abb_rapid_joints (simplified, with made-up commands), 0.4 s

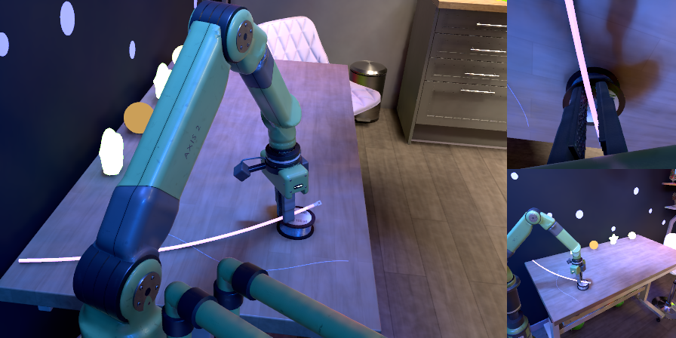R joints -22 37 101 -18 41 31, 419 153 907, 12 -3 -99, 24 97 0, 13. Camera -190 -466 1512, 56 67 -50, 78 -62 4
MoveAbsJ [-22.2,37.4,101.2,-17.6,41.5,30.8], v10, fine, tool0;
g_MoveTo 13.2;

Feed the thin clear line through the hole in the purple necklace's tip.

MoveAbsJ [-22.1,36.7,101.2,-17.7,42.2,30.4], v20, fine, tool0;
g_MoveTo 19.0;
